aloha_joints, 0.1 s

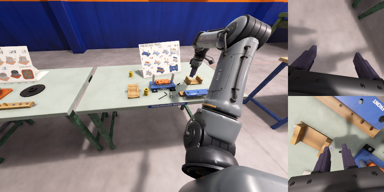R joints 13 137 -82 71 -42 60 82, 10 -832 1003, -1 -2 -100, 40 91 -3, 30. L joints 40 29 -52 91 -72 -40 -77, 503 96 635, 23 -25 -94, -36 -92 16, 94. Torso joints 257. Base. Head -73 43. Camera 184 -79 1396, 21 -70 -68, -96 -29 0
[0.692, 0.502, -0.913, 1.583, -1.256, -0.701, -1.346, 1.00, 0.231, 2.394, -1.425, 1.242, -0.732, 1.042, 1.431, 0.32, 0.257, 0.000, 0.000, 0.000, -1.278, 0.752]

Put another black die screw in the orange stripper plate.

[0.692, 0.502, -0.913, 1.583, -1.256, -0.701, -1.346, 1.00, 0.208, 2.391, -1.423, 1.258, -0.676, 1.032, 1.330, 0.32, 0.257, 0.000, 0.000, 0.000, -1.276, 0.752]
